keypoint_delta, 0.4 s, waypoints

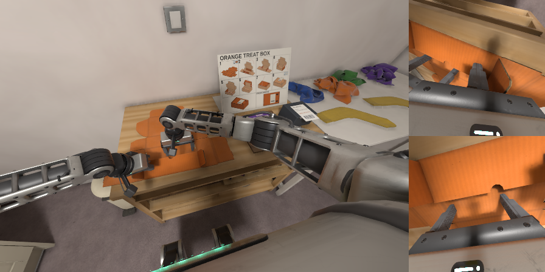R -109 502 341, -2 100 7, -97 0 -25, 100. L -213 490 251, 26 88 40, -93 34 -16, 0. Base. Head -15 50. Camera 517, 0 76 65, 100 0 0

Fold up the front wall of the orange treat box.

R501513498507499498498500495 L500506499500501494500502495 B500500500
